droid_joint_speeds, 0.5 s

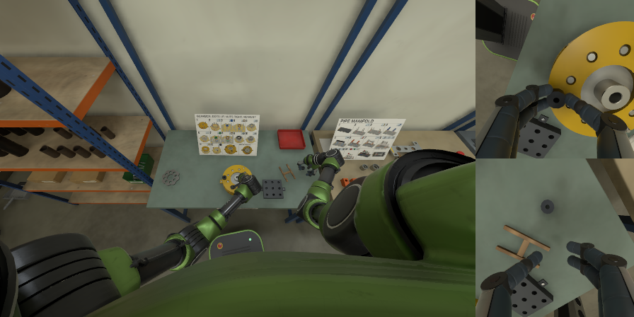R joints 47 13 69 40 -85 84, 444 -509 918, 0 0 -100, -71 -70 0, 35, tips 0 -27 146, 12 25 147, -12 26 147. L joints -53 9 73 -38 -68 -104, 404 -111 906, -2 -1 -100, 98 21 -2, 17, tips 0 22 144, 12 -11 145, -12 -13 146. Torso joints 839. Base. Head -11 60. Camera 99 -15 1828, 49 -9 -87, -19 -98 0

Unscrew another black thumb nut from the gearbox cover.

[0.00, 0.00, 0.00, 0.00, 0.00, 0.00, 0.72, 0.000, 0.000, 0.000, 0.000, 0.000, 0.000, 0.000, 0.000, 0.000, 0.12, 0.48, -0.72, 0.56, -1.01, 1.85, 0.99, 0.000, -0.008, -0.007, 0.000, 0.009, -0.004, 0.000, 0.008, -0.006, 0.000, 0.000, 0.000, 0.000, 0.00, 0.00]
